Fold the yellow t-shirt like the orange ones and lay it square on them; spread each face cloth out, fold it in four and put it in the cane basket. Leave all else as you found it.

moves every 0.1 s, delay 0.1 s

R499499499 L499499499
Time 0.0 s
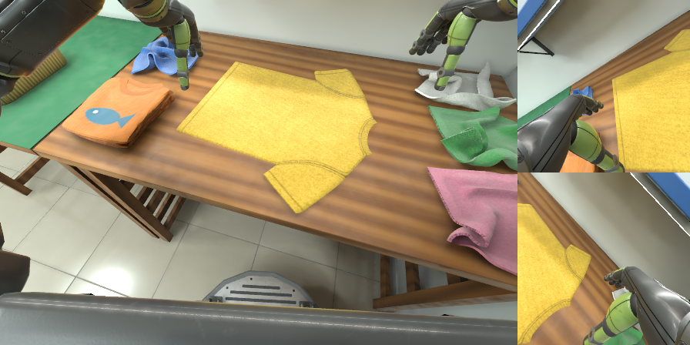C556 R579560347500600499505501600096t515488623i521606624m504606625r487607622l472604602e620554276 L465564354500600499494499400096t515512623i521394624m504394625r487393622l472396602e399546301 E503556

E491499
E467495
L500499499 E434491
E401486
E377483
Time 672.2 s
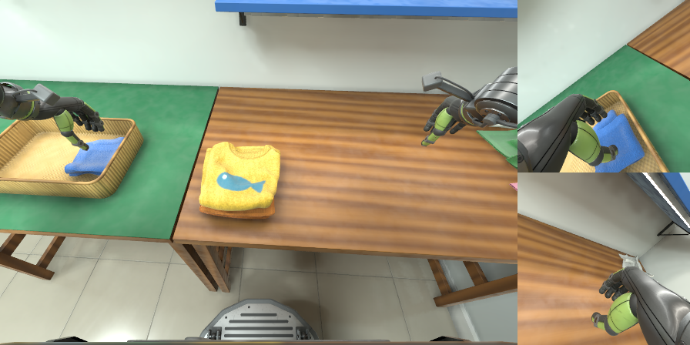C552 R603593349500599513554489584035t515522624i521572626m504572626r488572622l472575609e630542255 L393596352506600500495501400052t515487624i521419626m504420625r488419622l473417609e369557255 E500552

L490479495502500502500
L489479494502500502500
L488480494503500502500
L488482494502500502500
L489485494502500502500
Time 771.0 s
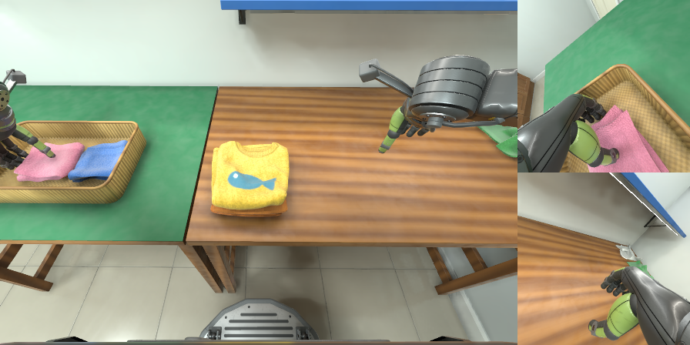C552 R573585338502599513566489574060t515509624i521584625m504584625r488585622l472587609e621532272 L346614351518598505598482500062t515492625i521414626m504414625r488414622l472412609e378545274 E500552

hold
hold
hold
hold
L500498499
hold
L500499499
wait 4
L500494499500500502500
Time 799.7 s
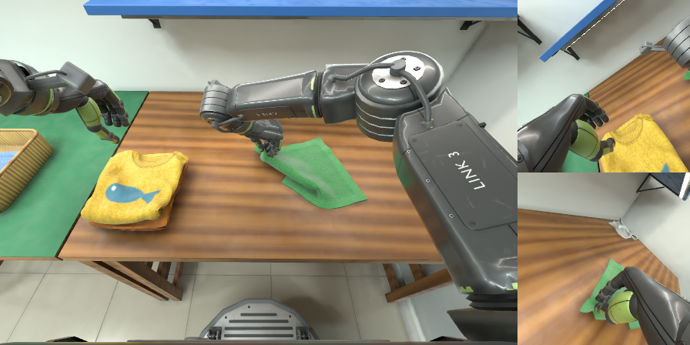C552 R503613359504600509591493541000t516538625i522552626m509553626r488547622l472549609e544544311 L429575333505599510500510401029t515475624i521431626m504431626r488430622l472428609e369540252 E500552

R494500506500499500500e492510499
hold
hold
hold
hold
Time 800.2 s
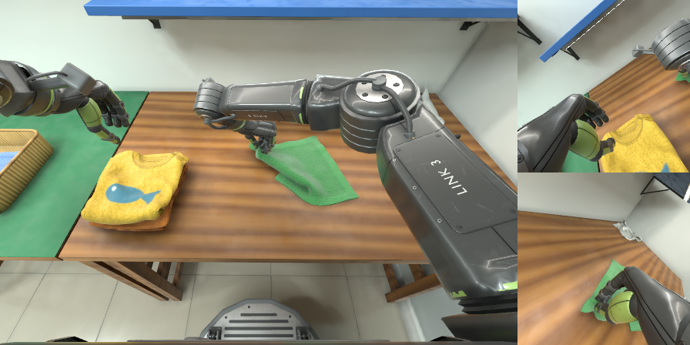C552 R500613362503600509591493542000t516538625i522552626m509553626r488547622l472549609e541548311 L429575333505599510500510401029t515475624i521431626m504431626r488430622l472428609e369540252 E500552

hold
R500501500
R500502500e498507500
R500503499e501511500
R501503499e500510501
R501503500e498507500
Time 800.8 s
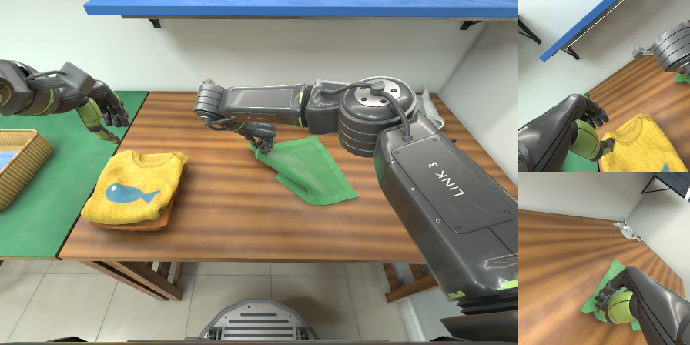C552 R500615362503600509591493542000t516538625i522552626m509553626r488547622l472549609e541551311 L429575333505599510500510401029t515475624i521431626m504431626r488430622l472428609e369540252 E500552

R501502500e498508500
R500501499e498505500
hold
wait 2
Rt504537480i498480490m496489494r500503500l499503500
Rt501514493i499499498m496503499r499511501l497511502
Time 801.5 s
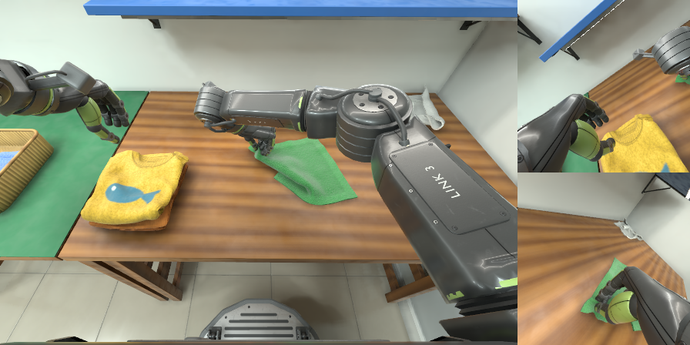C552 R500616362503600509591493541000t516538625i522552626m509553626r488547622l472549609e541553311 L429575333505599510500510401029t515475624i521431626m504431626r488430622l472428609e369540252 E500552

Rt500487500i500519500m497517500r499530502l498524501
Rt500475500i501524500m498525500r499529500l500525500
Rt500471501i500524499m499523499r501521499
Rt500484500i500513499m499512499r501508498l501510499
Rt500495500i500504500l502506499
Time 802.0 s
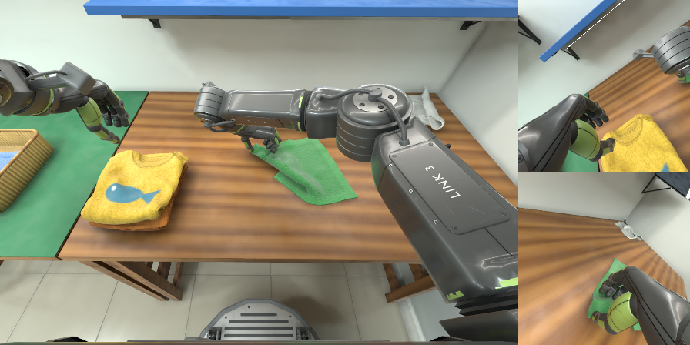C552 R500616362503600509591493542042t515519625i521576626m504577626r487577622l471576610e541553311 L429575333505599510500510401029t515475624i521431626m504431626r488430622l472428609e369540252 E500552

Rm500499500
Rt500501500i500499500m500499500
Rl500501500
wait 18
R502493498500499500500t500495500i500505500m500505500r500505500l500504500e504501500 L504502501500503500500
R503486497500498501500e510502501 L507505504500506500500
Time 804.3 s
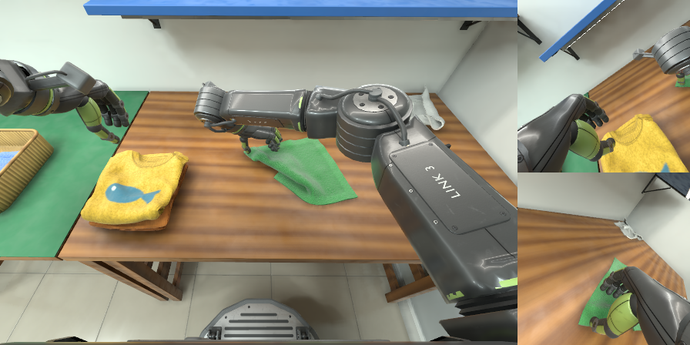C552 R500616362503600509591493542050t515514624i521579625m504579625r487580622l473582609e541553311 L429575333505599510500510401029t515475624i521431626m504431626r488430622l472428609e369540252 E500552

R504480496500497502500l500504500 L511508507500510500500
R505478495499495503500 L514510509500513500500
R507482494499494502500 L514511509501514500500
R508488492498494502500e517489501 L513509508501514500500
R510492489498494503500e522489500 L512509507500514500500
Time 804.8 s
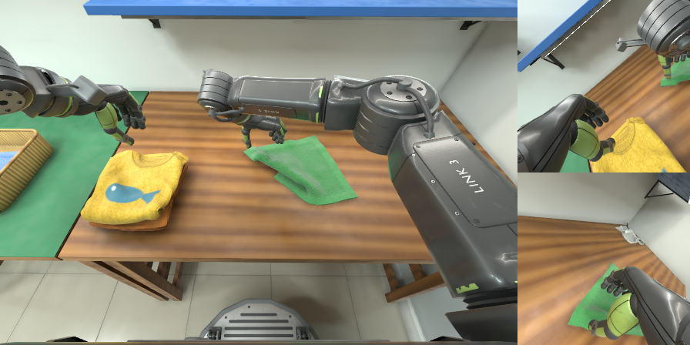C552 R502607360500600508588496548060t515509624i521584625m504584625r487585621l472587609e548550312 L434580337507599509481510402029t515475624i521431626m504431626r488430622l472428609e370540256 E500552

R513493488498493503500 L512509507500514500500
R514494487497492503500 L512509507500514500500
R514492487498492503500 L512507507500514499500
R515495486498492502500 L511508507500514499500e504497510
R514496485497492502500 L511508507500514499500
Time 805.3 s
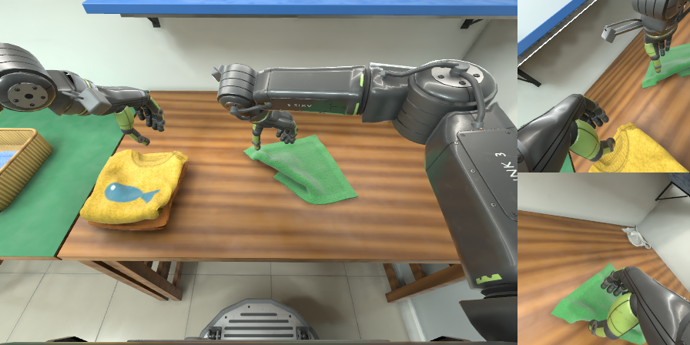C552 R507603354493600504580503560060t515509624i521584625m504584625r487585621l472587609e562545311 L440585341510599506456510411029t515475624i521431626m504431626r488430622l472428609e372540261 E500552

R512496485497491502500e521493496 L512508507500514500500
R511497485497491502500e521493495 L513509507500514500500
R509498485497491502500 L513508507500514500500
R506499485498492502500 L514509507500513500500
R503500485498491501500 L517509508501513499500
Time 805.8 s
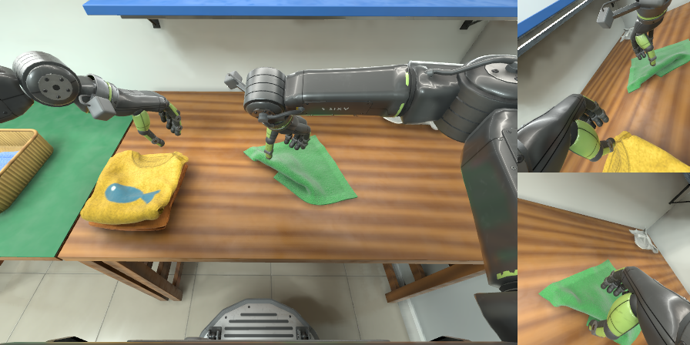C552 R513602346490599497569509572060t515509624i521584625m504584625r487585621l472587609e574543309 L446591345512599503434510425029t515475624i521431626m504431626r488430622l472428609e375540269 E500552

R501502485498490501500 L519509509501514499500
R501504484498490502500 L520509509500514500500
R502505483498490501500 L521509509500514500500
R501506482498489501500 L523509510501514499500
R501507483498489501500 L524510510501514499500
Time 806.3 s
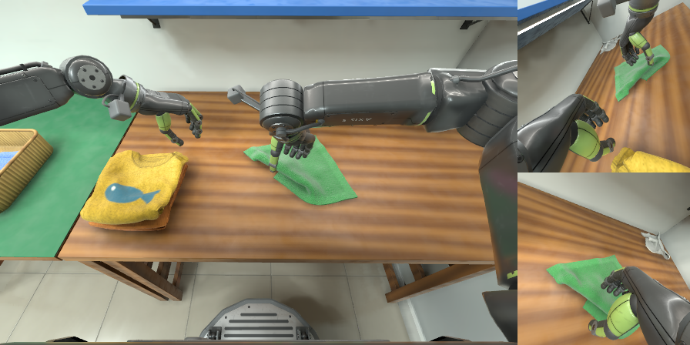C552 R514604337488599492555513583060t515509624i521584625m504584625r487585621l472587609e581543307 L457596350513599500417511445029t515475624i521431626m504431626r488430622l472428609e382544280 E500552

R501507484498490501500 L525510509500514499500
R501507486499492501500 L526509509500513499500e522509522
R500506488499493501500 L526509508500511499500e523507521
R501504491499495500500 L525509508500510499500
R501502494499497500500 L525509507500509499500
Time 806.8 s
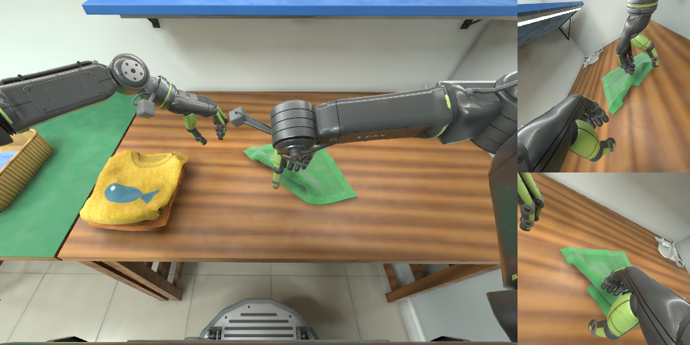C552 R514608329489598487538517591060t515509624i521584625m504584625r487585621l472587609e586545305 L471603356515599496406513469029t515475624i521431626m504431626r488430622l472428609e396550295 E500552

L525508506500508500500
L524508505500507500500
L525507505500506500500
L525507505500505501500
L525508505500505501500e528503514
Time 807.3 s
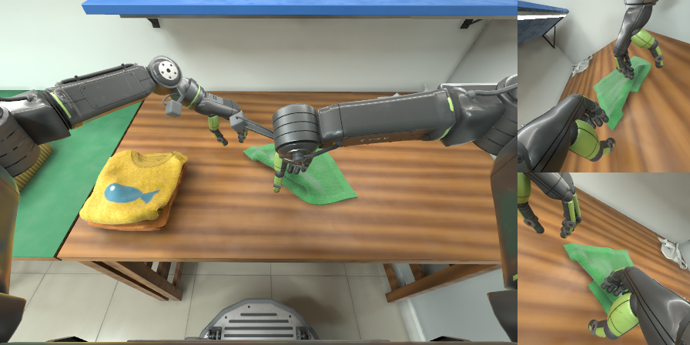C552 R514609328489598486537517591060t515509624i521584625m504584625r487585621l472587609e586546305 L485607360515599493403513482029t515475624i521431626m504431626r488430622l472428609e410555303 E500552

L525508504500505501500
L525506504500505501500
L523505503500503501500
L520505502500502501500
L515504501500501501500
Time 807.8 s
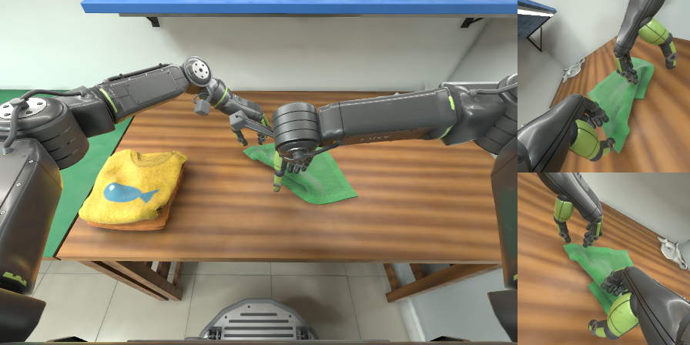C552 R514608328489598486537518591060t515509624i521584625m504584625r487585621l472587609e586545305 L496611362512599491401512490029t515475624i521431626m504431626r488430622l472428609e421556308 E500552

L510502500500501501500
L505500500
hold
hold
hold
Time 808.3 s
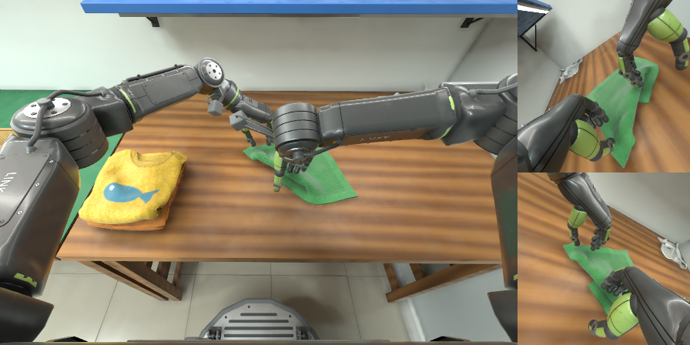C552 R514608328489598486537518591060t515509624i521584625m504584625r487585621l472587609e586545305 L501612363511599491401510491029t515475624i521431626m504431626r488430622l472428609e427557309 E500552

hold
hold
R499499499
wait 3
R499501499501502500500 L500501498
R498504499501504500500 L500503498500500501500
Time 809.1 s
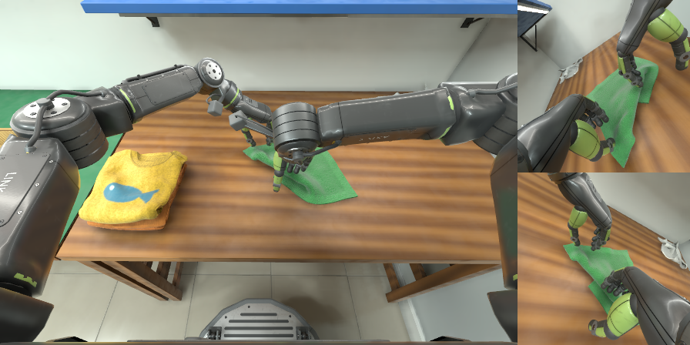C552 R513608328489598486537517591060t515509624i521584625m504584625r487585621l472587609e585545305 L501612363511599491401510491029t515475624i521431626m504431626r488430622l472428609e426557309 E500552

R497508498500506500500 L500504497501500502500
R497510498500508500500 L501505497502500503500
R496510498500508500500 L501505497
R496508499500507500500 L501504497501500502500
R498506499500505500500 L500503497
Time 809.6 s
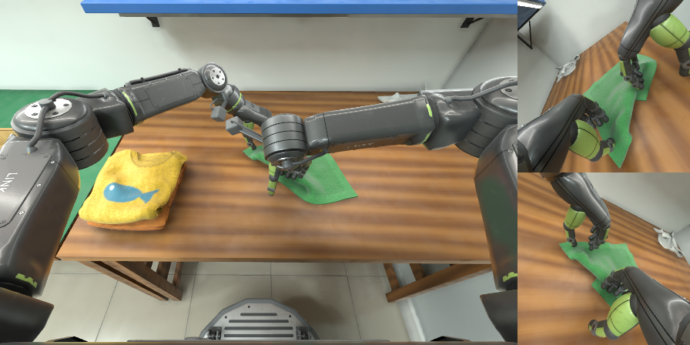C552 R511613328487598488548517586060t515509624i521584625m504584625r487585621l472587609e581548307 L502616362508599492401507491029t515475624i521431626m504431626r488430622l472428609e426557309 E500552

R499504499500503500500 L501501498501500501500
R499501499
hold
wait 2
L500499498
R500500499
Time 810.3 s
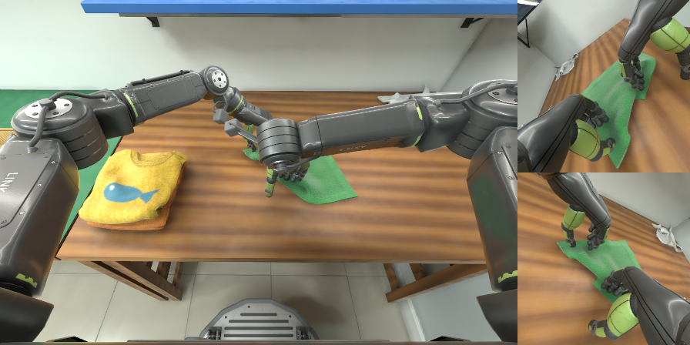C552 R511615328487598488552517584060t515509624i521584625m504584625r487585621l472587609e580550307 L502616361506600493401506491029t515475624i521431626m504431626r488430622l472428609e427557309 E500552

hold
R500501499 L500500499
hold
R500500499
R500500499 L500499499
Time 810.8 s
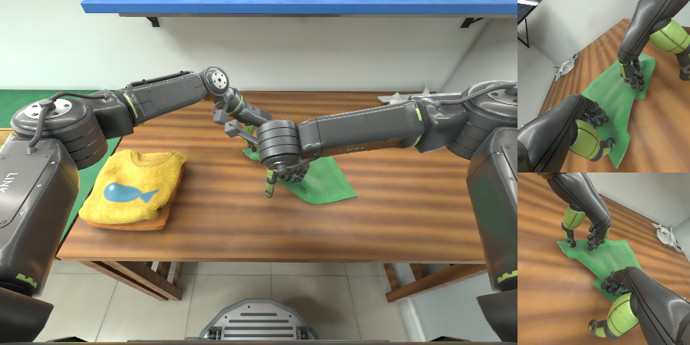C552 R511615328487598488552517584060t515509624i521584625m504584625r487585621l472587609e580550307 L502617361506600493401506491029t515475624i521431626m504431626r488430622l472428609e426557309 E500552

R499501499 L500500499
R498501498500499500500
R497501495500496500500 L500500500
R495501491500493500500 L500500500
R493501488500490500500 L501501500
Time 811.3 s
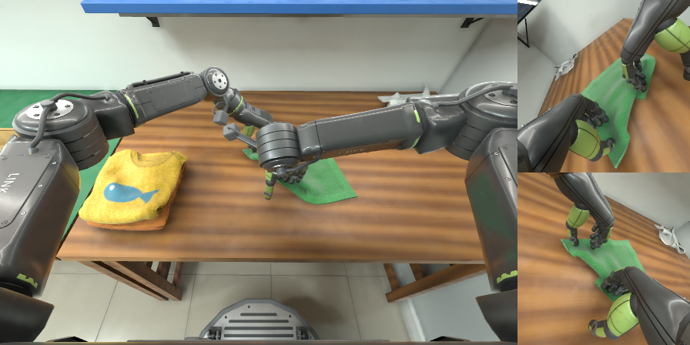C552 R510616326487598488548517586060t515509624i521584625m504585625r487585621l472587609e579550308 L502617361506600493401506491029t515475624i521431626m504431626r488430622l472428609e427558309 E500552

R491501487500488500500 L501501501
R491502486500487500500 L500501502t499501500
R493502485500488500500 L500501502
R494500485499488500500 L500500502
R495499485499488500500 L500500502
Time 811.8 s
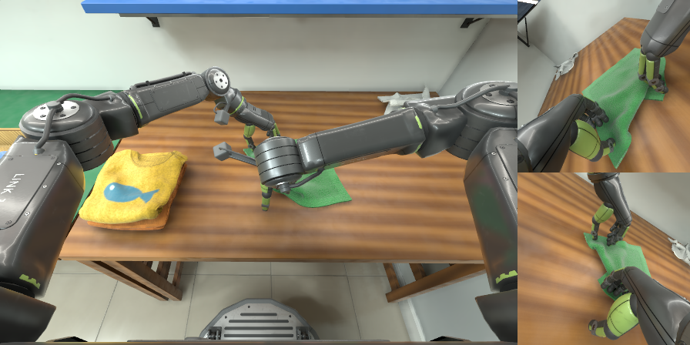C552 R506617320490599486528516594060t515509624i521584625m504585625r487585621l472587609e579550308 L502618363506600493401506491030t516475624i521431626m504431625r488430622l472428609e428558310 E500552

R497498486500489500500m501499501 L500500502
R498498485500489501500 L500500502500501500500
R498499485499489501500 L500500503500502500500
R498500485500489500500m500499500 L501500504500502500500
R498500485500489500500 L501500504500503500500t498501501
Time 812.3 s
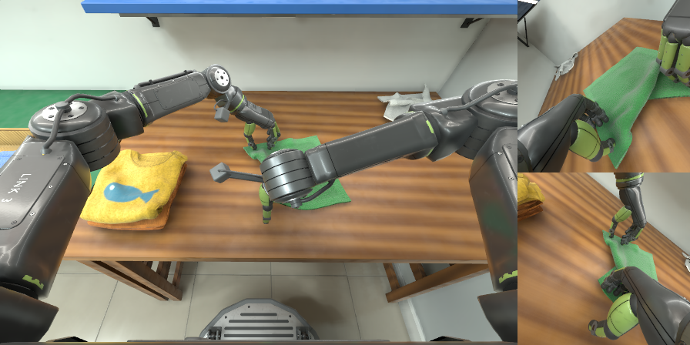C552 R504616312493598483507517598060t515509624i521584625m505584626r487585621l472587609e580550307 L502618365506600493400505493030t516476624i521431626m504431626r488430622l472428609e430559310 E500552

R498500485500490500500 L500499503500504500500m500500499
R499500486500492500500 L500500502500504500500t498501500
R499500488499493500500m499500500 L500500502
R500501491499495500500 L500499502501502500500m500500501
R500501494500497500500 Lm500500501
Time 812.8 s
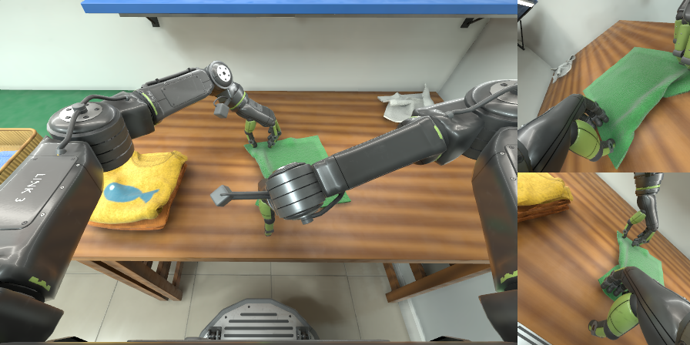C552 R504616305496598483491517598060t515509624i521584625m504585625r487585621l472587609e581549307 L502618366505600493400505498030t515476624i521431626m504431625r488430622l472428609e435560311 E500552

L500499500500501500500
hold
Rm500498500 Lt499500500
hold
R499500498
R498500496m501498500 L498499500
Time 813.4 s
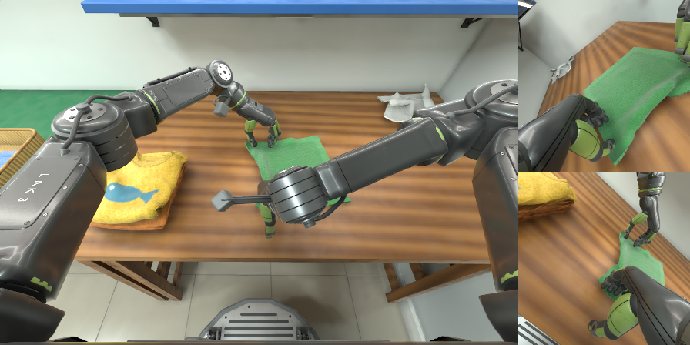C552 R504616304496599483489516598061t515509624i521584625m504585625r487585621l472587609e581549307 L503618367505600493400505500030t515476624i521431626m504431625r488430622l472428609e437560311 E500552

R496500494 L497499500
R494500492 L496500500
R493499492m500498500 L496500500
R493499492 L495499500
R494499494m500498500 L496499500
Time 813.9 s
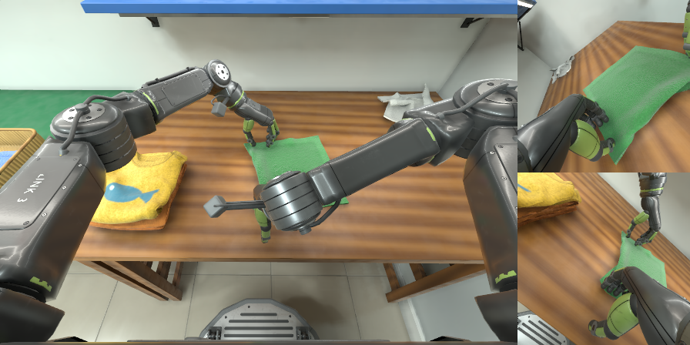C552 R501616301496598483490517598060t515509624i521584625m504584625r487585621l472587609e578550308 L501618367505600493400505500029t515475624i521431626m504431625r488430622l472428609e436560311 E500552

R496499496m500499500 L497499500
R498499497m500501500
Lt500502500
hold
hold
R500493500t500512500i500488500m500488500r500488500l500489500 L500492498
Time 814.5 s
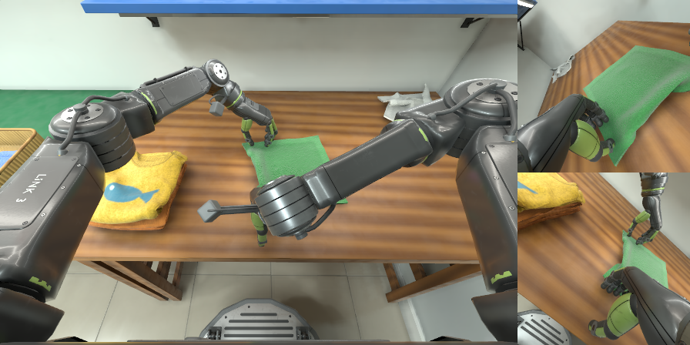C552 R500616300496598483490517598060t515509624i521584625m504584625r487585621l472587609e575550309 L500618367505600493400505500030t514476624i521431626m504431626r488430622l472428609e436560311 E500552

R500486500 L499484498
R501481501t500511500i500488500m500488500r500488500l500490499 L498476497
R503479501t500503500m500495500r500495500l500497499 L498475495t501499500
R505482502t500503500i500497500m500497500r500497500l500496500 L495477494500498500500e486484497
R508487504t500503500 L490482493500495500500
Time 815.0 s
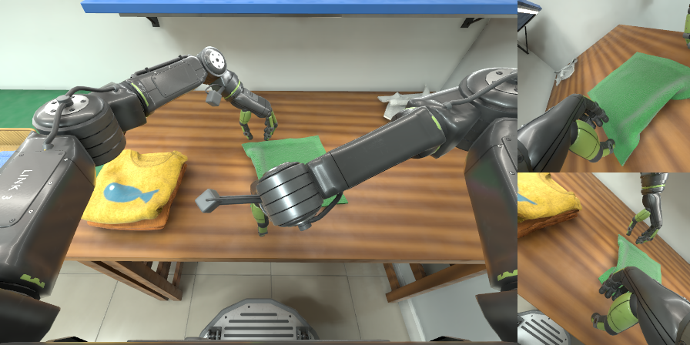C552 R500609300496598483490517598034t515521624i521571625m504571625r487571622l472575609e577545308 L500609367505600493400505500031t514476624i521431626m504431626r488430622l472428609e433556311 E500552

R511489505501500500500i500497500m500499500 L485484493500493500500
R514491505t501511498i500493499m500497499 L482487492500491500500
R516490506502499501500t500501500i500501500m499500500 L479485491500488499500
R519491507502499501500i500503500m500501500 L476486490500486499500
R521492507502500501500 L475488489499484499500e465486484
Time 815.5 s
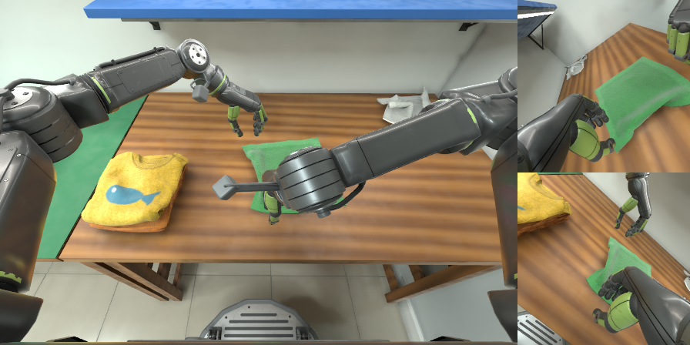C552 R507606304496599484489515598023t516529624i521565625m504568625r487570622l472572609e586543304 L491603363506600494401506485030t515476624i521431626m504431626r488430622l472428609e417551307 E500552

R523492508502500501500i500501500 L475489489500483499500
R524493508502499501500 L475491488500483500500
R524494508503499501500 L476490488500482500500
R523496509503499501500 L478493487499482499500
R523496509502499501500 L482494487499482499500
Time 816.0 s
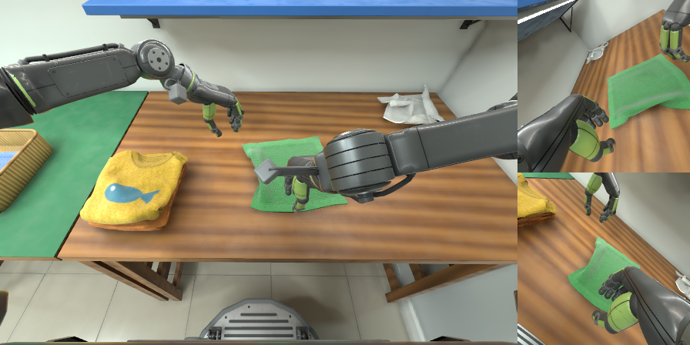C552 R520601309494599489488510599030t515525624i521569625m504570625r487570622l472572609e605542293 L476596357509600497413507451030t515476624i521431626m504431626r488430622l472428609e396541294 E500552

R522496509502500501500 L486495487500483500500e484483483
R521497508502500501500 L490496487500484500500e489480485
R519499508502499501500 L494498486500485499500
R518499508502499500500 L498499486499485499500
R517499508502499500500 L500499485499486500500
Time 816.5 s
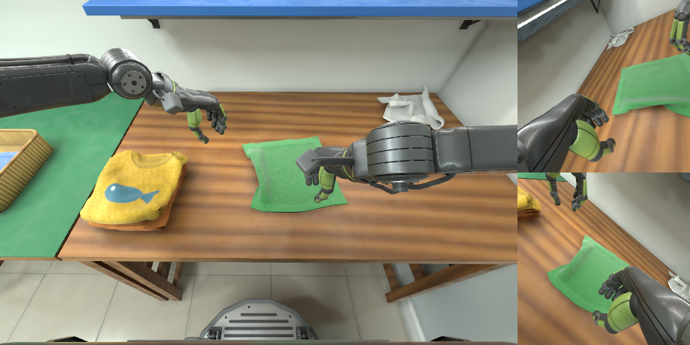C552 R531600314492599492486507599030t515525624i521569625m504570625r487570622l472572609e615544283 L471595351511599500430507429030t515476624i521431626m504431626r488430622l472428609e390534287 E500552

R516499509502498501500 L501499484499486500500
R516499509502498501500 L501499483499486500500
R516499509501498501500 L500499482499486500500
R516499508501498501500 L500499482499486500500
R515499509502498500500 L500499481499486500500
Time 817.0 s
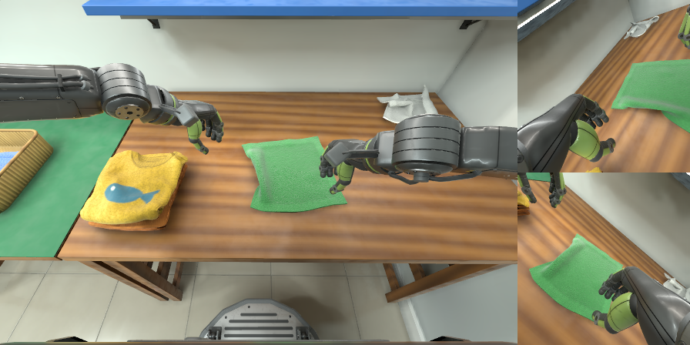C552 R540600319491599494483504598030t515525624i521569625m504570625r487570622l472572609e622546274 L470595343511599501450506413030t515476624i521431626m504431626r488430622l472428609e389529284 E500552

R515499509502497500500 L500499480499486500500
R515499509502497501500 L500499480499486500500e502495500
R514499508502497501500 L500499482499487500500e503494501
R511499506 L500499484499489500500e504496502
R508499505501499500500 L500499487499492500500e501497501
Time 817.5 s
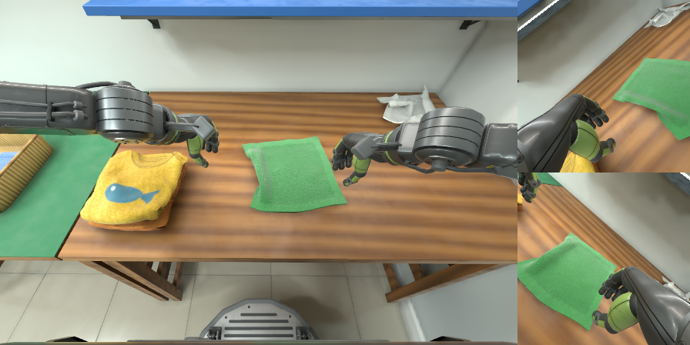C552 R548600325490599497478501597030t515525624i521569625m504570625r487570622l472572609e626548266 L470595333510599502474505403030t515476624i521431626m504431626r488430622l472428609e389527283 E500552

R505498504501499500500 L499499490499495500500
hold
R500499500 L500500498
hold
hold
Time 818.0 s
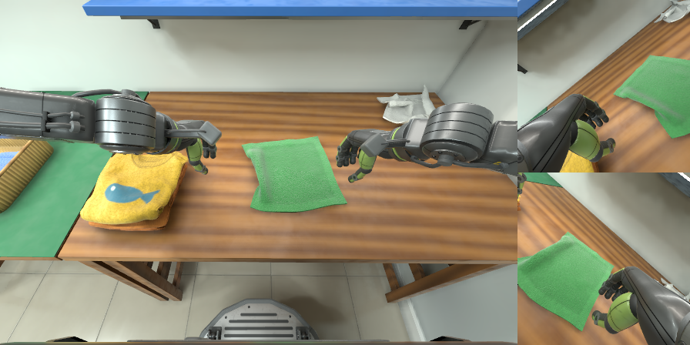C552 R550600327490599498476500597030t515525624i521569625m504570625r487570622l472572609e627548264 L470595329510599502483504402030t515476624i521431626m504431626r488430622l472428609e389527284 E500552

R501498500 L505499502500501500500
R504497500501501500500 L512500505500503500500
R507495501502503501500 L519501509500505500500
R508495502502504501500 L523502512500506500500
R509495503502505500500 L524504513500506501500
